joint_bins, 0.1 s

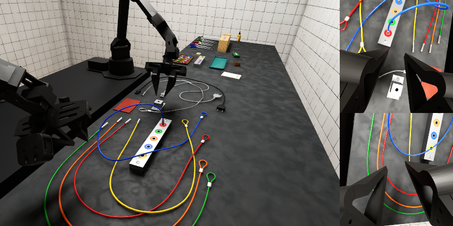R joints 40 -3 126 25 36 85, 317 -192 101, 14 44 -89, 86 39 33, 34. L joints 31 14 106 45 44 97, 406 143 104, 6 -61 -79, -100 -8 -2, 30. Camera 633 -515 429, -24 83 -50, 95 31 6

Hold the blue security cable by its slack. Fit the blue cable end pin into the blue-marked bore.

135 133 124 114 128 133 131 131 135 121 124 126 136 116
